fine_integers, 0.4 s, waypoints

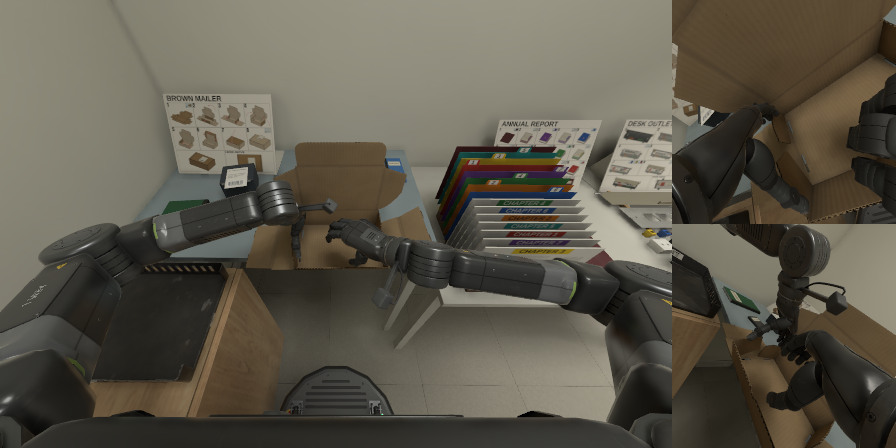R 386 -15 126, 33 35 -88, 56 68 48, 62, tips 15 8 124, 21 85 126, 4 85 125, -13 84 121, -27 82 111. L 464 101 82, -11 -1 -99, -99 -6 11, 96, tips 15 27 114, 21 -120 115, 4 -122 116, -13 -122 112, -28 -118 92. Base. Head 0 49. Camera 69 -1 585, 66 0 -75, 0 -100 0
38555,-1451,12607,9806,26907,6771,6226,1523,772,12440,2061,8546,12558,404,8450,12516,-1264,8416,12132,-2658,8236,11097,46385,10145,8223,22236,-21027,-1162,9600,1472,2676,11418,2141,-12008,11491,388,-12181,11602,-1259,-12152,11225,-2839,-11762,9172,0,0,0,12,8508

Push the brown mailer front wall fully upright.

37051,1547,7607,10056,26690,6992,5096,1525,1905,12387,2059,7905,12559,406,7989,12518,-1265,8114,12132,-2735,8338,10894,46113,10228,7392,21997,-20893,-1506,9546,1477,2681,11466,2145,-12011,11509,484,-11622,11936,-1252,-12155,11219,-2846,-11801,9208,-13,34,3,18,8504
